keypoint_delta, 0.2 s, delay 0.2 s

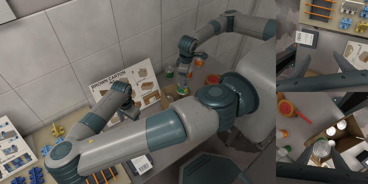R 172 817 747, 0 100 0, -35 0 -94, 64. L -126 833 507, 0 100 0, -78 0 62, 88. Base. Camera 1077, -8 76 65, 99 10 0

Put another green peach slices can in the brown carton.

R495593498505499495511502513 L500500500 B500500500
